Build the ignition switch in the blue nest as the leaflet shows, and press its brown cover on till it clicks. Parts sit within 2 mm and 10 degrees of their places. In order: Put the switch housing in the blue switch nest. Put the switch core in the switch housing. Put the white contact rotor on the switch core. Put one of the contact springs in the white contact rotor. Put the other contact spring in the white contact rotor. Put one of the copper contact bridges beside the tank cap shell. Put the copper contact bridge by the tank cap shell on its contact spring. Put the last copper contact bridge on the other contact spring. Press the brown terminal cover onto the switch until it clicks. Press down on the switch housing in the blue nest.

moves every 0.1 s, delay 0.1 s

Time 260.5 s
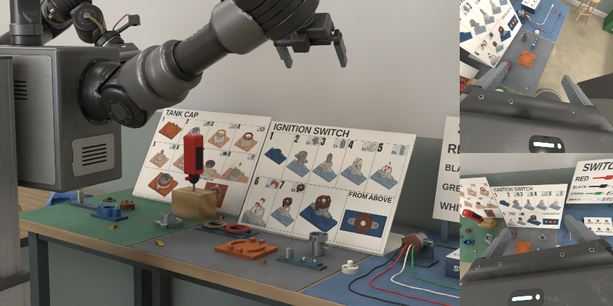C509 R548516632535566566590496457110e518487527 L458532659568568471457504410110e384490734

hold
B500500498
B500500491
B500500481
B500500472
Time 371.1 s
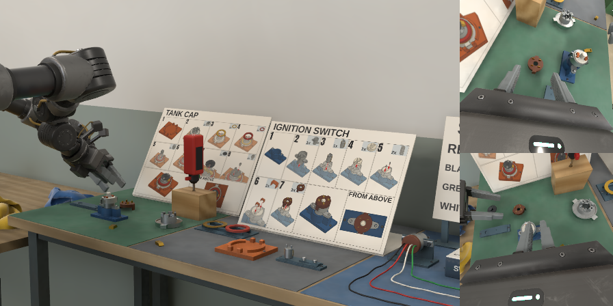C509 R425597717549565558576500435016e428522636 L421611759564564459446500416062e325538751

R527489449e535483459 L500500499
R528490449498500501500
R527491449498500501500
R527492448
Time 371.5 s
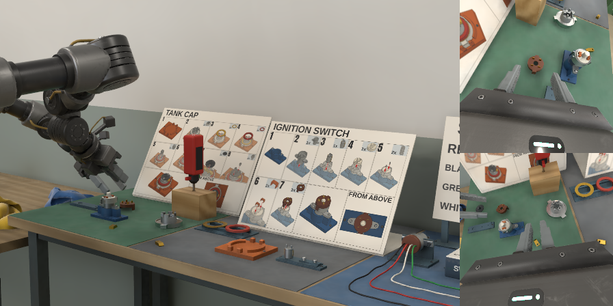C509 R436592698548566558577500436016e441515620 L422612758565564459446500416062e326539750

R527494449499499501500
R528495448e526493441
R528495448498500501500e523495437
R527495448498500501500e519498436
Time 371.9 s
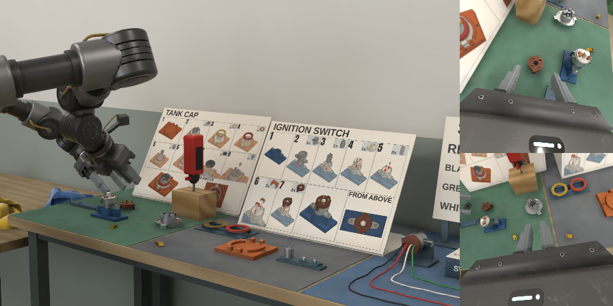C509 R445590680547567557577500436016e453512599 L422612758565564459446500416062e326539750

R526497450e516505432
R524498454499499501500e511506434
R519499465
R513499478
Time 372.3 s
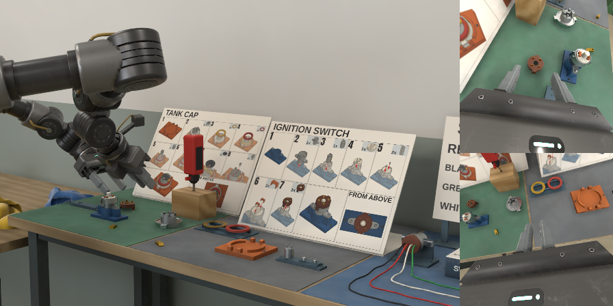C509 R456588658546569556578500437016e459513573 L422612758565564459446500416062e326539750

R505500490
hold
hold
hold
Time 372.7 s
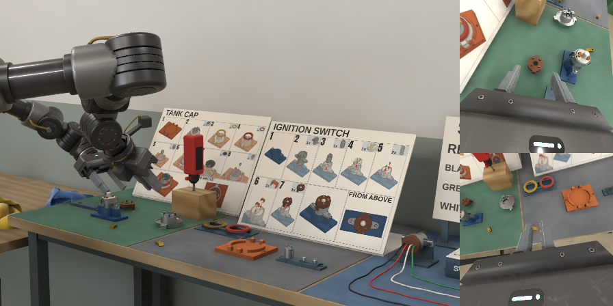C509 R460588652545569556578500437016e460514563 L422612758565564459446500416062e326539750

hold
L508500495
L516501491
L522503487500501499500
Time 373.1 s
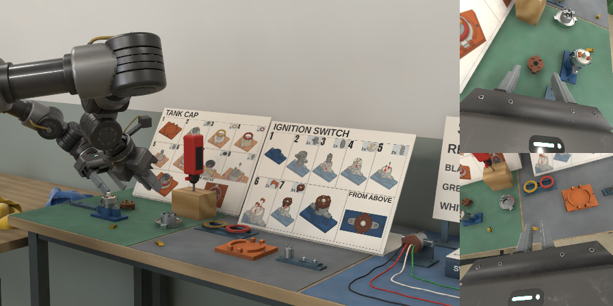C509 R460588652545569556578500437016e460514564 L422612758565564459447500415062e326539750

L523504487
L518507489
R500499500 L511510493500500500500
L504510498
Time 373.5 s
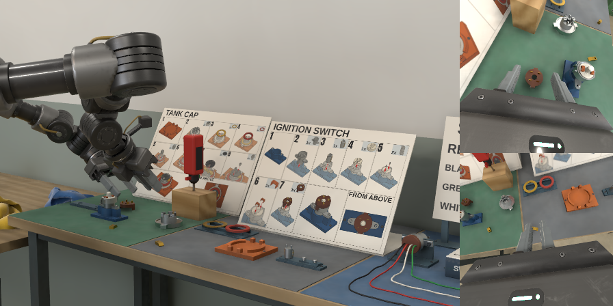C509 R460588652545569556578500437016e460514564 L431614753565564458446500416062e334542745

L501509500
L500509500
L500509500
L500507500
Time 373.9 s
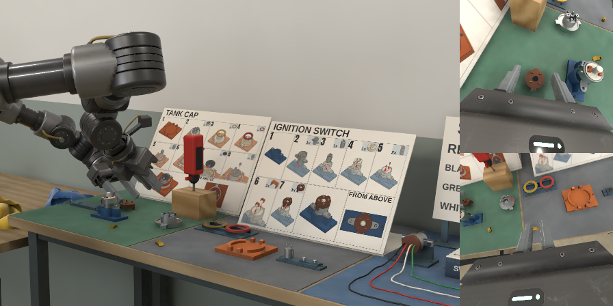C509 R460588652545569556578500437016e460514564 L432618752565564458446500416062e336546743

L499505500
hold
L500501501
L500500500500500500460
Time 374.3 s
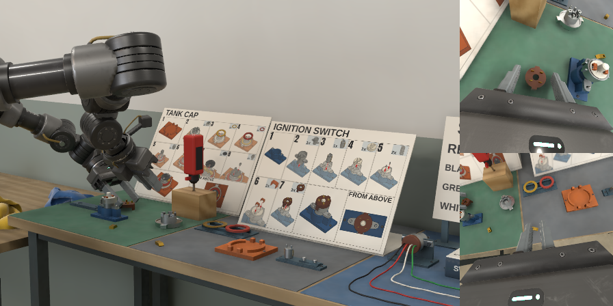C509 R460588652545569556578500437016e460514564 L432620752565564458446500416062e336548742

L500500500500500500460
L500500500500500500460
L500500500500500500460
L500500500500500500490
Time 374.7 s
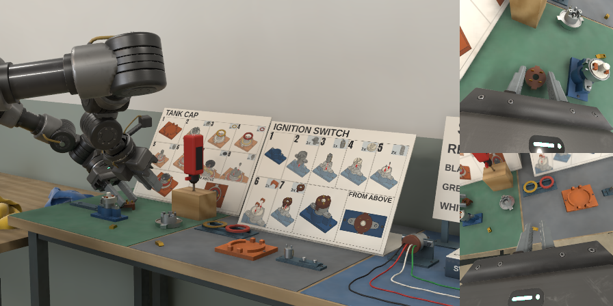C509 R460588652545569556578500437016e460514564 L432620752565564458446500416041e337548742

L500500500500500500490
L500500500500500500490
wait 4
L500495500
L500489499
L499480499500499500500
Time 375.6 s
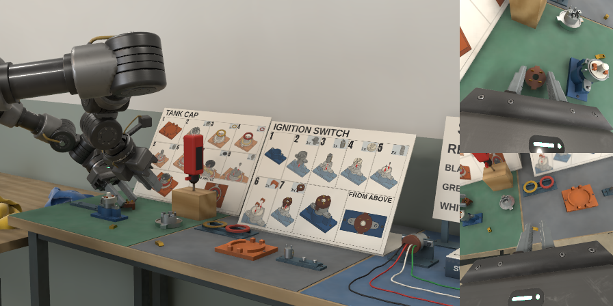C509 R460588652545569556578500437016e460514564 L432619752565564458446500416041e336547742

L498475497500497500500
L498472497500491500500
L498474494500485500500
L495475488500482500500
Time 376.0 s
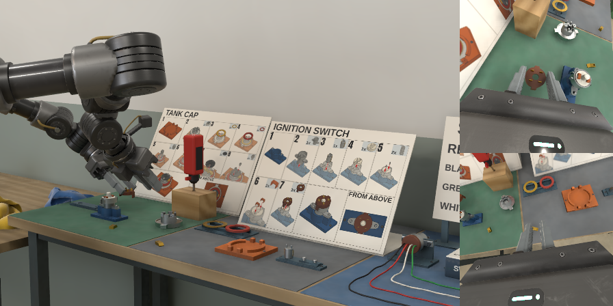C509 R460588652545569556578500437016e460514564 L432610751568564464453500412041e331539747

L492475482500481500500
L491479481500480501500
L491485483500480501500
L493490484500481500500e491488503
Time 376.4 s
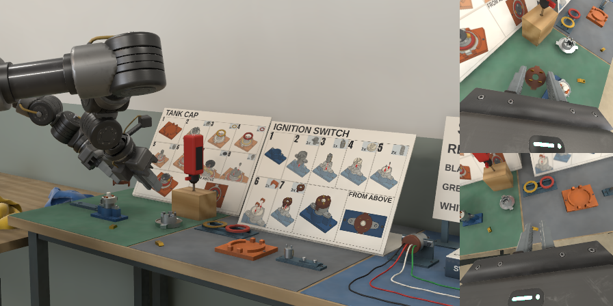C509 R460588652545569556578500437016e460514564 L429602746574564481475500403041e320530753

L492493485500481500500
L492493483500480500500
L491492482500480500500
L490492480501480500500
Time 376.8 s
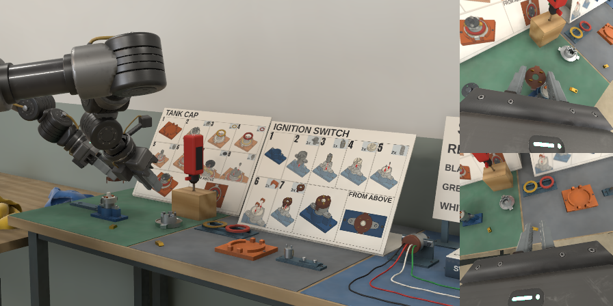C509 R460588652545569556578500437016e460514564 L425598739577564504505499400041e318526754

L489493480501480501500
L489494480500480501500
L489496481500480501500
L490497482500480500500
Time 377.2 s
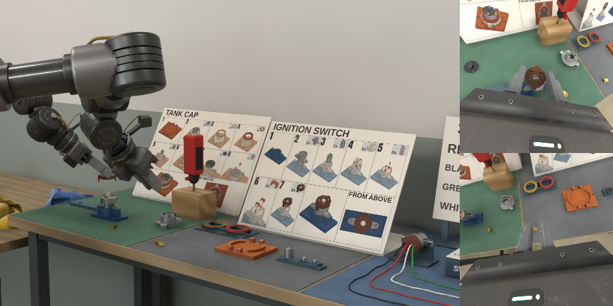C509 R460588652545569556578500437016e460514564 L421595732573564522528500404041e324522751

L490499484501480500500
L490502483501479501500
L489505481501479501500e560487452
L489508482501479501500e559486445
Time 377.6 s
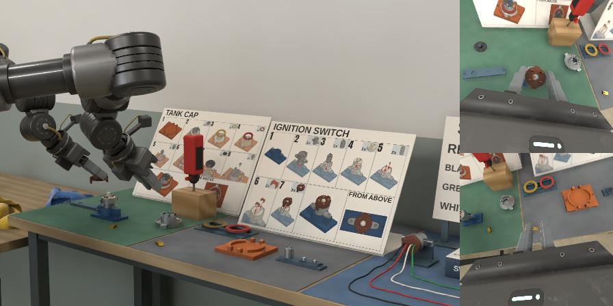C509 R460588652545569556578500437016e460514564 L417595724564564542556499417041e339520742

L489511484501481501500e551491446
L491512488501484501500e539497454
L494509494501489500500e526497466
Le514496480
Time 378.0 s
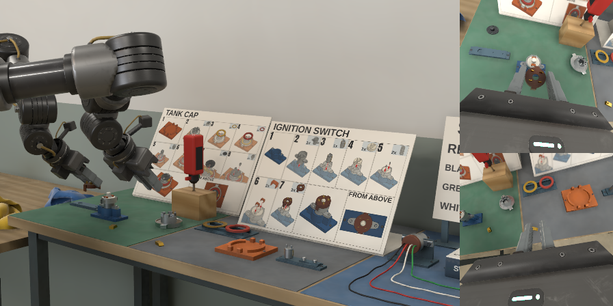C509 R460588651545569556578500437016e460514564 L413598718554564555571500430041e358516723

L498502501
L499501500500499501500
hold
hold
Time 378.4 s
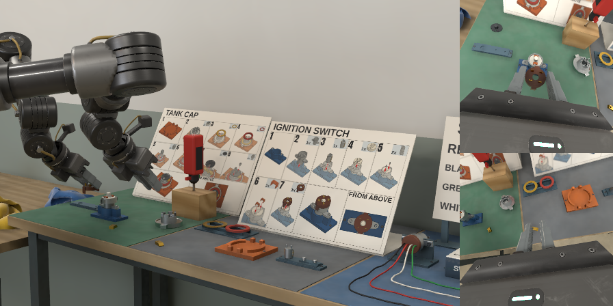C509 R460588652545569556578500437016e460514564 L413600717551564558575500434041e362515718

L500500500
L503500504e499496500
L508500512500499500500e497492502
L514500519e495492505
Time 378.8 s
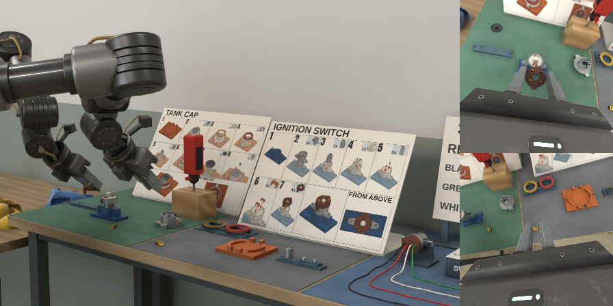C509 R460588652545569556578500437016e460514564 L413600718551564558575501434041e362515718

L520499524499499500500e492495510
L520501524e491502513
L516502520e492507513
L509506513500500499500e495512510
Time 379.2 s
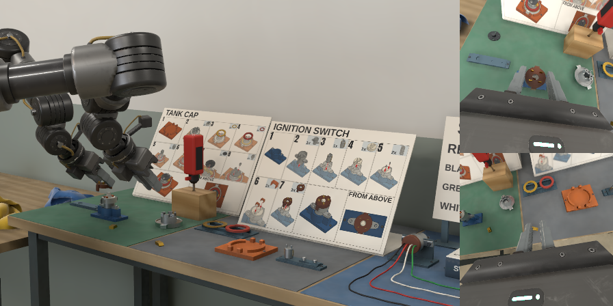C509 R460588652545569556578500437016e460514564 L421600727549564559576500435041e359513721

L504508505e499510504
L500511501
L500508500500500500500
L500506500
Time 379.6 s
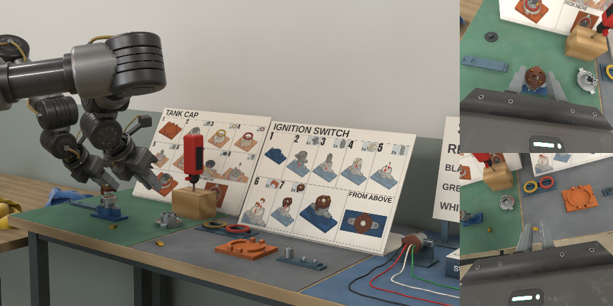C509 R460588652545569556578500437016e460514564 L422603730550564559576500435041e358517723

L500503499
hold
hold
L500500500
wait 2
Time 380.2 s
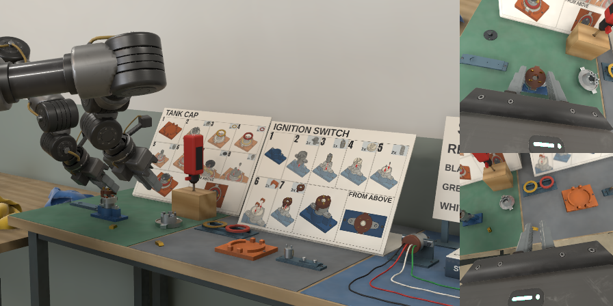C509 R460588652545569556578500437016e460514564 L422605729550564559576500435041e359518723

hold
L499501500
hold
L499503500
L500505500
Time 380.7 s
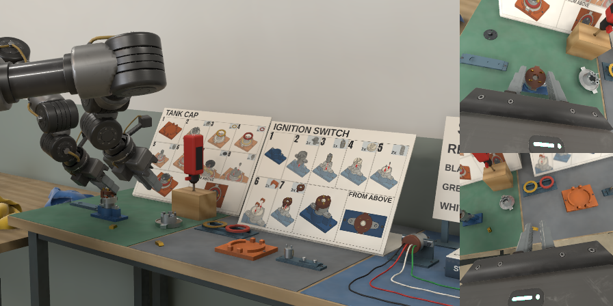C509 R460588652545569556578500437016e460514564 L422605729550564559576500435041e359519723

L500506500
L500506500
L500506500
L500506500
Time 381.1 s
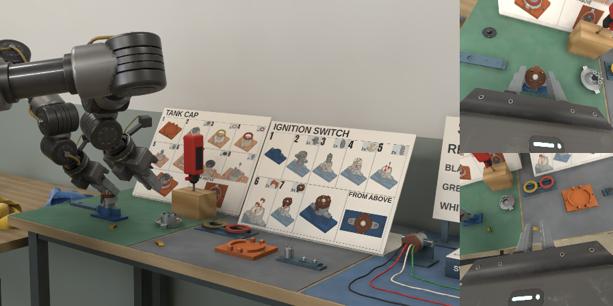C509 R460588652545569556578500437016e460514564 L422607730550564559576500435041e359520723

L499507500
L499509500
L499512500
R501501501 L499513500
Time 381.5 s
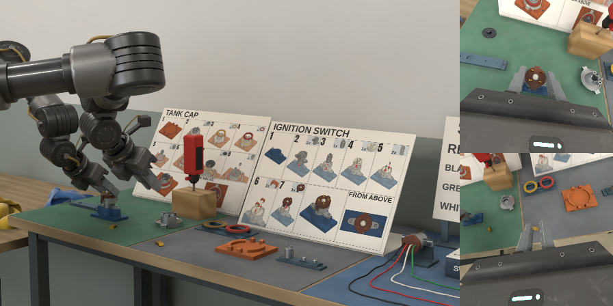C509 R459587651545569556578500437016e460514564 L422608730551562560576500436041e359521723

L499513500
hold
hold
hold
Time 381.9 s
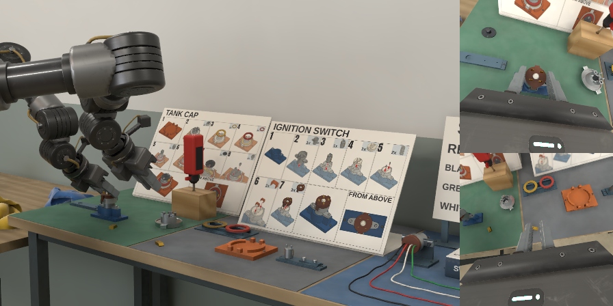C509 R459587651545569556578500437016e460514564 L422608730551562560576499436041e359522723

L499505500
L499500500498500502515
hold
L499499500
hold
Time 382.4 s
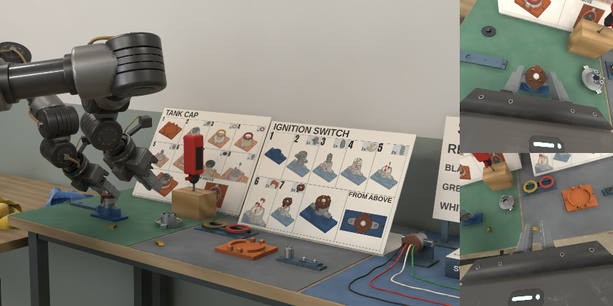C509 R460588652545569556578500437016e460514564 L422609730550563559576500436056e359522723

L500497499
L500494500
L500488500
L498481499
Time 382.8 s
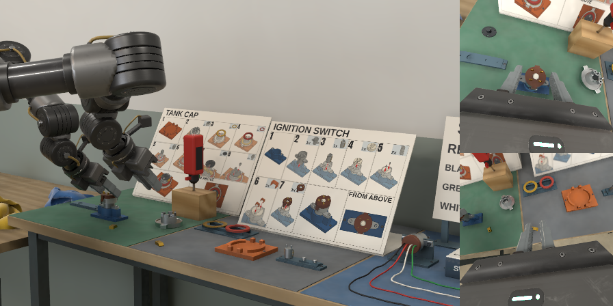C509 R460587651545569556578500437016e460514564 L422607729550564559576500435056e359521724

L496476495
L489472487e502473491
L483472479e507463479
L478473473e510456469
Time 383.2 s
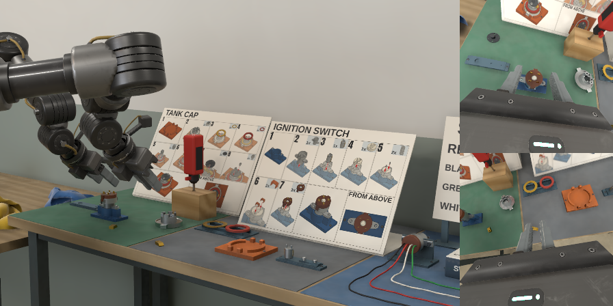C509 R460588652545569556578500437016e460514564 L420599727550564559576499435056e358513723

L478475473e510457463
L481480478e508464465
L485486484e505476474
L491493492
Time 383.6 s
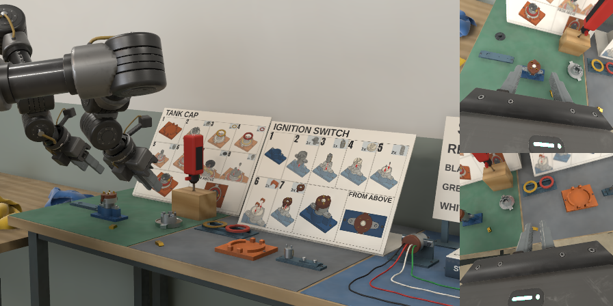C509 R460588651545569556578500437016e460514564 L412589717550564559576499435056e361497711

hold
hold
hold
L500500499
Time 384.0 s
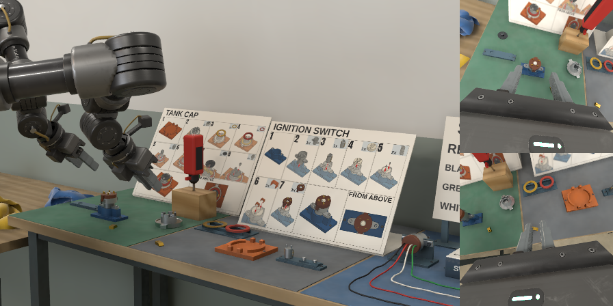C509 R460588652545569556578500437016e460514564 L410587715550564559576500435056e362494708

hold
hold
L500500499
hold
hold
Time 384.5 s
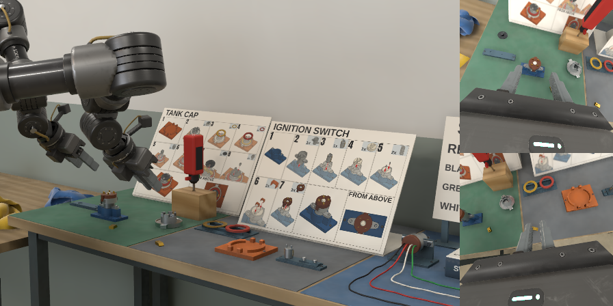C509 R460588652545569556578500437016e460514564 L410587715550564559576500436056e362494707

hold
hold
hold
hold
